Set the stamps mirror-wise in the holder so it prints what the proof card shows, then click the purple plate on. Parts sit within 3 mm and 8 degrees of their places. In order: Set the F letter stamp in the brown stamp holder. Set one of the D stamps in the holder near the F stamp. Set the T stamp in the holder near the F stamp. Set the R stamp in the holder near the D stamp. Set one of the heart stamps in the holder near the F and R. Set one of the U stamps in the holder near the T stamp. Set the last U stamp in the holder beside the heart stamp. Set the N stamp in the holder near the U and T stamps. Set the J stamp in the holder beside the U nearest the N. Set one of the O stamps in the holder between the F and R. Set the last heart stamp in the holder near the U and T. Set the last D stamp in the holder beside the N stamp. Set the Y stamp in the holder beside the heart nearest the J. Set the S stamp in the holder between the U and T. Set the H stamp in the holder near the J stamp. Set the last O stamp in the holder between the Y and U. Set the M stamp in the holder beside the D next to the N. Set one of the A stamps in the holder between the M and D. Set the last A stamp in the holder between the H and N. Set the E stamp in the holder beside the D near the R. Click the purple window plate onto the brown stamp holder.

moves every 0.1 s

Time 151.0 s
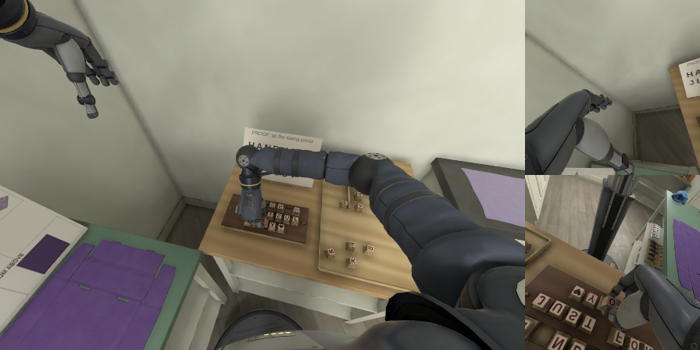C550 R499651327524597505478510403004t515533624i516560626m507545563r490542556l478542551e560585322 L424547339500600500522500402096t515512623i521394624m504394625r487393622l472396602e376538269

hold
hold
hold
hold
hold
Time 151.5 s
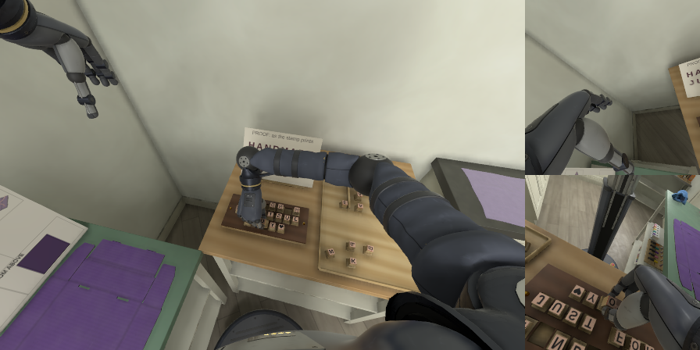C550 R499651327524597505478511403004t515533624i516560626m507545563r490542556l478542551e561586322 L425547339500600500522500402096t515512623i521394624m504394625r487393622l472396602e376538269

hold
R500501500500501500500
R500503501500502500500
R500505501
R500506500
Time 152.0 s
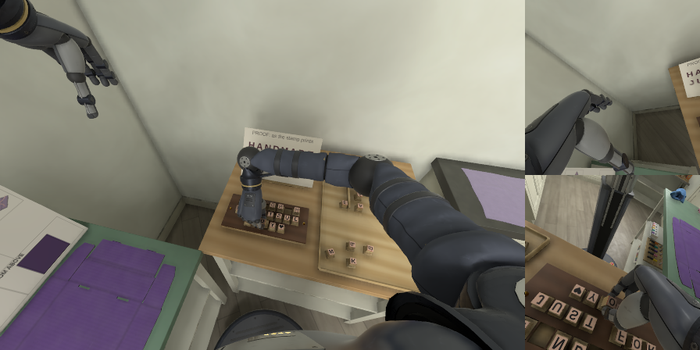C550 R499652327524597505476510403004t515533624i516560626m507545563r490542556l478542551e561586322 L424547339500600500522500402096t515512623i521394624m504394625r487393622l472396602e376538269

R499504499
R498502498
R498502499
R500503500500500502500
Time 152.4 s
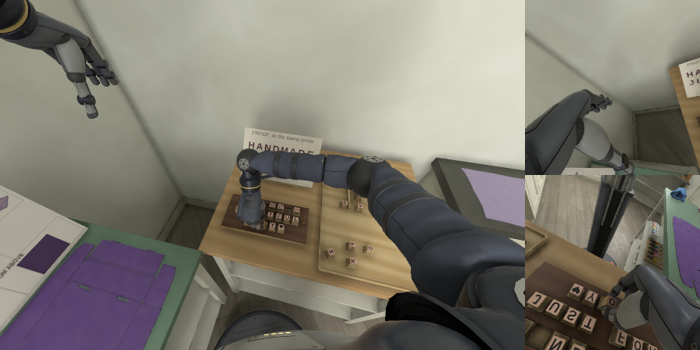C550 R499654327524597505476510403004t515533624i516560626m507545563r490542556l478542551e560587322 L424547339500600500522500402096t515512623i521394624m504394625r487393622l472396602e376538269

R503503501499500507500
R505503501498499512500
R506504501497499515500
R506504501497499515500e522504494
